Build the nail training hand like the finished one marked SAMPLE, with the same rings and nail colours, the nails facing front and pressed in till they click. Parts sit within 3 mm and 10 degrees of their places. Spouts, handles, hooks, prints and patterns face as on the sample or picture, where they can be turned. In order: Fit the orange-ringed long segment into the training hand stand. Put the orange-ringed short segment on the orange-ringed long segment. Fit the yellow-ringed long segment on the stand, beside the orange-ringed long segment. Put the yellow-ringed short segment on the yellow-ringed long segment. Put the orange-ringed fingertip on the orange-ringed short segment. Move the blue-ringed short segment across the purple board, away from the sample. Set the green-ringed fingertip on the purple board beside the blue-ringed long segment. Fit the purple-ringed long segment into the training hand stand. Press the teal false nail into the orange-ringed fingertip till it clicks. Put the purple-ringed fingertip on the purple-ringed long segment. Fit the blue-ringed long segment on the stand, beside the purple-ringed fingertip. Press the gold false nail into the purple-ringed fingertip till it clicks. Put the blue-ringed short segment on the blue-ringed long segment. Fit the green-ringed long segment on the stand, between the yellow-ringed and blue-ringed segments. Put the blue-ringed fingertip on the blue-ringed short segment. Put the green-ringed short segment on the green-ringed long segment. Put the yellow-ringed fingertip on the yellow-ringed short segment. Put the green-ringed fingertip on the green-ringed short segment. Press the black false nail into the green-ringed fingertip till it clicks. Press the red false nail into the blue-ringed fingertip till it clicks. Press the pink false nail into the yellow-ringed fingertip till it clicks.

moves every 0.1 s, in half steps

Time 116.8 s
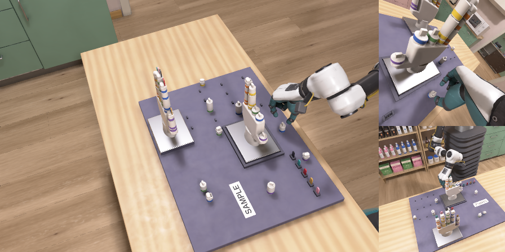C549 R545718440500600500424500565017t515524625i515569626m506544573r490540564l479539558e634685461

R437438544500508500500t501508498i501492498m500500499r500501500l500501500
R427438548500518500500t500503500i500497500m500500501r500500501l500501501
R421436548500528500500t500504499i500496499m500500499r500500499l500500499
R414436541500534500500t499497501i499503501m500500501r500500501l500500501
R412438526500536500500r500500501
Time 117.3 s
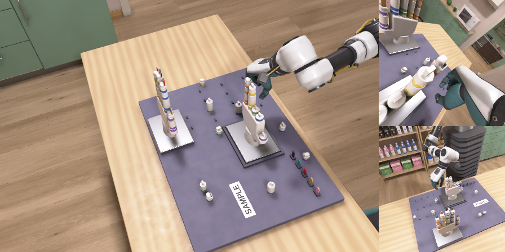C549 R526702452500600500437500577009t515530624i516564625m507544573r490540565l478539559e613674467

R411444500500536500500
R415452472502534500500t500498500
R423462447502530500500t500499500
R429472430502522500500
R441486431502512500500
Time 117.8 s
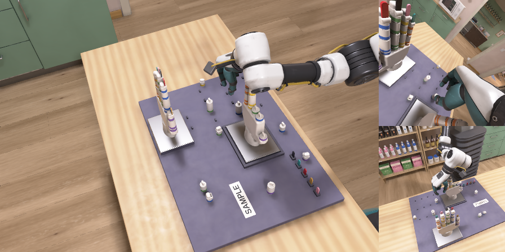C549 R504691445501600499461501592014t515526624i515567625m507544574r490540566l478539560e589670436

R459504448
R480530471502502502500
R496560487
R503586496500500502500
R504600499
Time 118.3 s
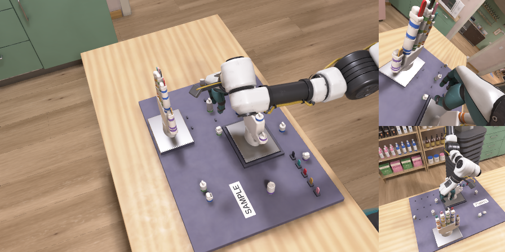C549 R498703438500600500463500593014t515526624i515567625m507544574r490540566l478539560e587669425

R502594498
R504576499
R504546499
R504518499
R502502498
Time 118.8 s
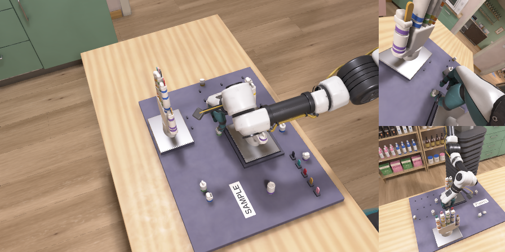C549 R498720437500600500463500593014t515526624i515567625m507544574r490540566l478539560e589671423

hold
hold
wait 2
R504494501
R506492501
hold
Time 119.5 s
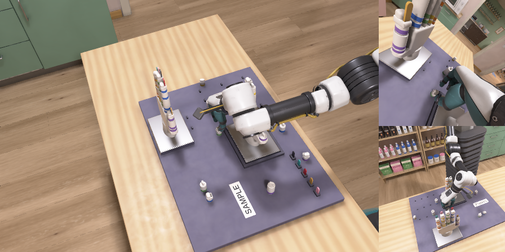C549 R498720437500600500463500593014t515526624i515567625m507544574r490540566l478539560e589671423

hold
hold
R506500503500488500500
R508506503500478500500
R508514503500482500500
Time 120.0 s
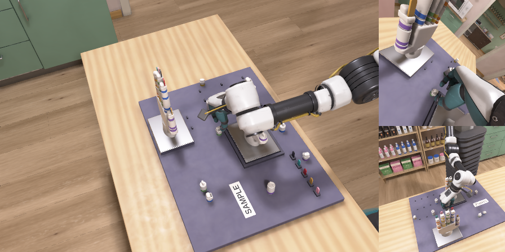C549 R499721438500600500454500589014t515526624i515567625m507544574r490540566l478539560e591673426

R504516501
R502518498
R502518498
R504514499
R504508501
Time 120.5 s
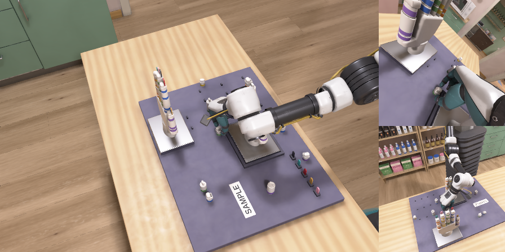C549 R499727438500600500453500588014t515526624i515567625m507544574r490540566l478539560e592674426

hold
hold
hold
R502496498t500505500i500495500
hold
Rt500505500i500494500
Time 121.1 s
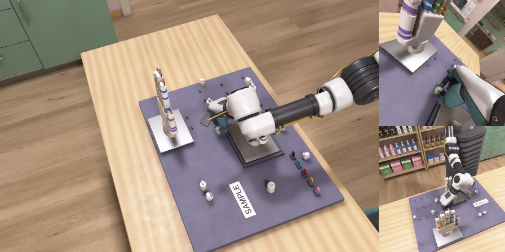C549 R499727438500600500453500588008t515530624i515563626m507544574r490540566l478539560e592674425

Rt500504500i501494500
Rt500504500i501494500
Rt500501499i500498499
Rt501506498i501494497m500500499r500500499l501500499
Rt501512496i502489496m500500497r500500497l501500497
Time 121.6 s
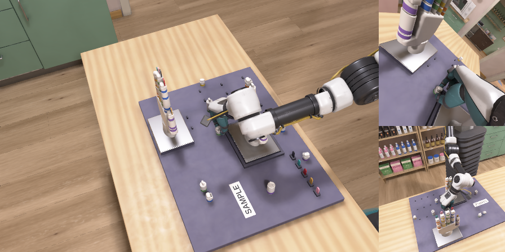C549 R499727438500600500453500588005t515532624i516559625m507544574r490540565l479539559e592674425

Rt501515495i502487495
Rt501514496m500500497r500500497l501500497
R502484498m500500497r500500497l501500498
R502468498i502487496m500500497l500500498
R498456502500494500500m500500497r500500497l500500498
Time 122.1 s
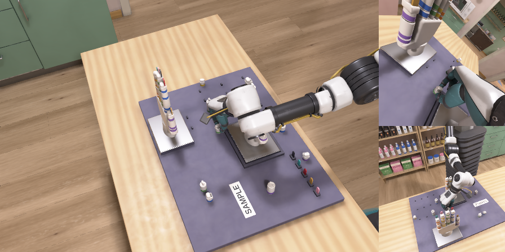C549 R499723438500600500453500588004t515533624i516559625m507544569r490540561l479539555e592674426

R490454503500488500500
R481456503500480500500m500500497r500501497l500501498
R473456502500470500500
R469458504500462500500t502513496m500500497r500501498l500501498
R469458506500460500500
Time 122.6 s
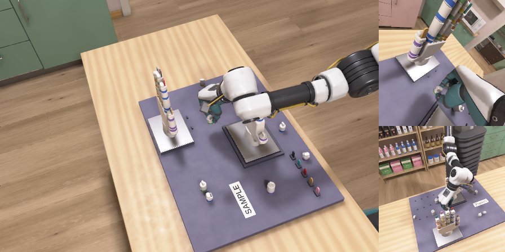C549 R492713439501600500433500574004t515533624i516559625m507544565r490541557l479541552e590672430

R472456510500460502500m500501498r499501499l500501499
R477454517500460502500
R489452523500460500500
R500452528500462500500m500500499r500501499l500501499
R510456532500462502500
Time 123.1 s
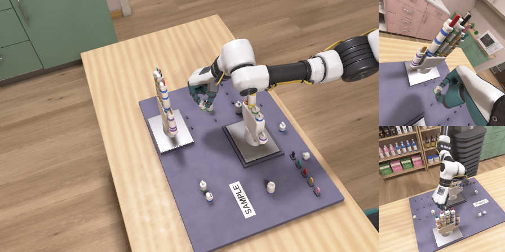C549 R488702445500600500411500546004t515533624i516559625m507545563r490542556l478542551e589669441

R515460534500462502500
R520466531500468500500
R520474531500476500500
R517486523498486500500
hold
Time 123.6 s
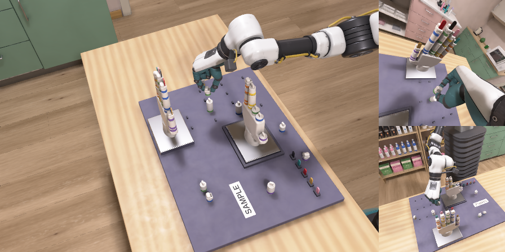C549 R492697452500600500403500525004t515533624i516559625m507545563r490542556l478542551e594666459

R504496501
hold
hold
B499500500
B491502500
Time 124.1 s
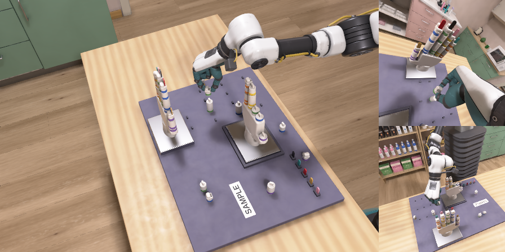C549 R492697452500600499403500526004t515533624i516559625m507545563r490542556l478542551e594665460

B477504500
B462507501
B451509501
B445510500
B447509500
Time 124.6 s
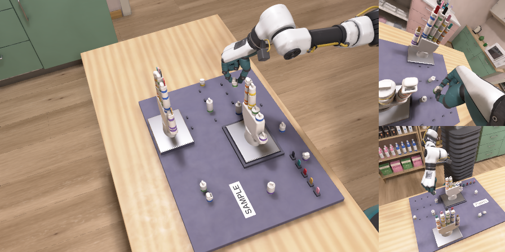C549 R516696460500600499403500525004t515533624i516559625m507545563r490542556l478542551e615665468

B456507500
B469505501
R487506492502500498500 B486503500
hold
hold
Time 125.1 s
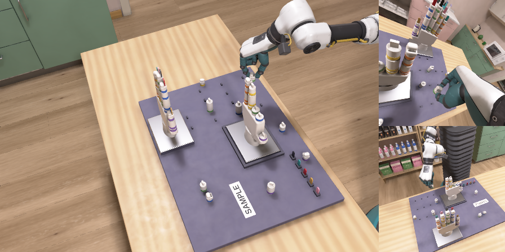C549 R525697463500600500403500525004t515533624i516559625m507545563r490542556l478542551e626666469

hold
hold
hold
hold
hold
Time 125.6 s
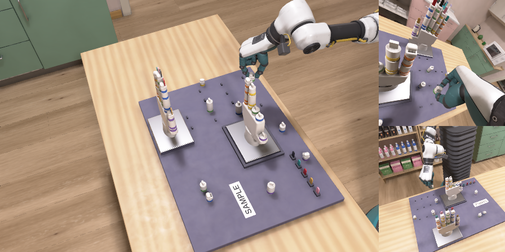C549 R525696464500600500403500525004t515533624i516559625m507545563r490542556l478542551e627666471

hold
hold
hold
R499508506500496500500
R496520512500490500500
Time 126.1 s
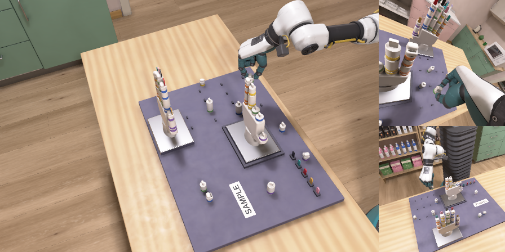C549 R524698464500600500403500523004t515533624i516559625m507545563r490542556l478542551e627666471

R494532515500480500500
R490540515500472502500
R490548517500466500500
R490550517500464500500
R490550517500464500500
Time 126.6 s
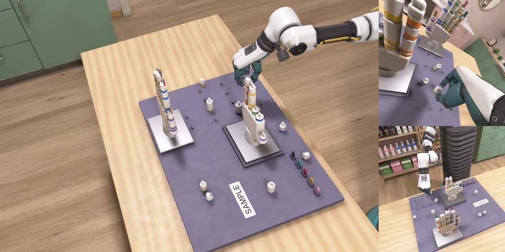C549 R521711468501600500400501496004t515533624i516559625m507545563r490542556l478542551e626664472

R492550515500464502500
R492552515500464502500
R492550515500468502500
R495548509500480502500
R500544502500492500500
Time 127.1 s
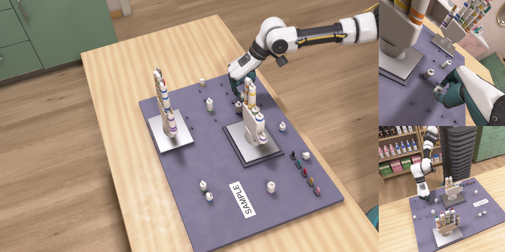C549 R518725472500600499404500472004t515533624i516559625m507545563r490542556l478542551e619660465

R504526499
hold
hold
Rt501510497i501490496
Rt500503499i500497499
Rt500499500i500501500
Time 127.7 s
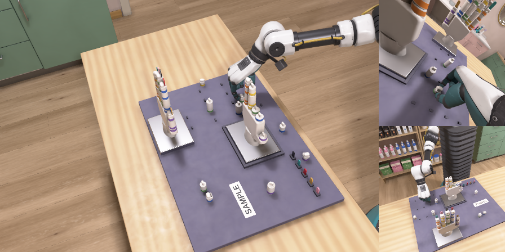C549 R518727472500600499404500471005t515533624i516559625m507545563r490542556l478542551e617659463

Rt500497500i500503500
Rt500495500i499505500
Rt500493500i499508500m500499505r500500503l500498503
Rt500496500i500505500m500499504r500499504l501497505
R504494499t500499500m499499507r500498507l500499503
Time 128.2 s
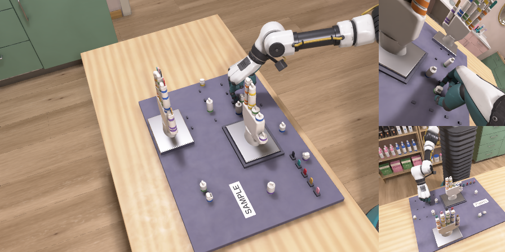C549 R518727472501600499404500472015t515526624i515567625m507544566r490542558l478540553e617659463

R504490499r500500504l501499505
R504472499m500501504r500500504
R508452497m500501503r500500502l501499504
R520442489500496502500m500500502r500500502l500500502
R536446477500490502500t500504500i500496500m500499503r500499502
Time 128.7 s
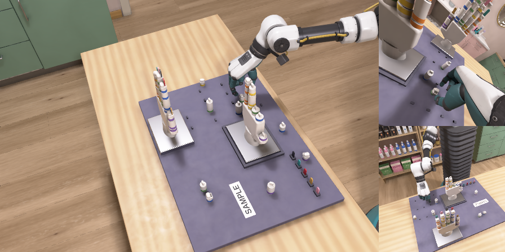C549 R520720471500600500404500471015t515526624i516567625m506544572r490541564l479539559e621661469

R554460461500478500500
R566472449500468500500i500496500
R573480441500464500500t500502500i500497499
R572486443500462500500t500507499i500493498m500500498r500500498l501500498
R575490442498460498500t500501500i500498500m500501500r500501500l501500500
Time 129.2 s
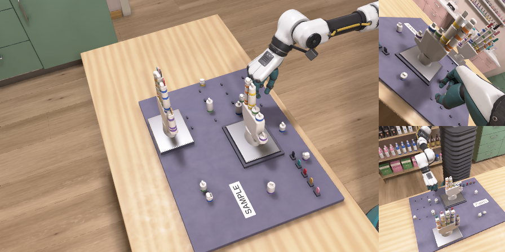C549 R535714459499600501415500447006t515532624i516561624m506543574r490540565l479539559e635662485

R573494441498462498500t500505499i500495499m500500499r500500499l500500499
R569494439500462500500t500497501i500503501m500500501r500500501l500500501
R564494434500460500500
R555494427498460500500
R545494419498462500500
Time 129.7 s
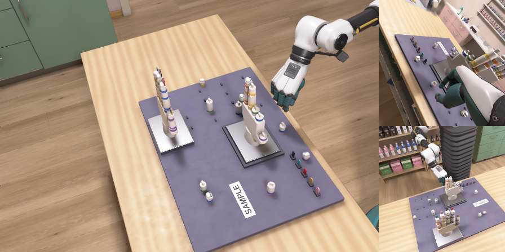C549 R552713443500600500439500421006t515531624i516562625m507543574r490540566l479539559e641660491

R528494411500464500500i499501500
R513494405500466500500
R492496398500476500500
R474496397500488500500
R457494399
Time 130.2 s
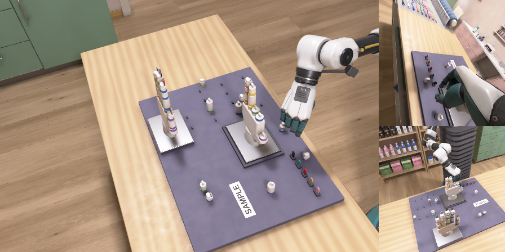C549 R554712419499600500459500409007t515531625i515562625m507543574r490540566l479539559e636675468

R447494404
R442496407500500500500
R440498411
R439500415
R443504419
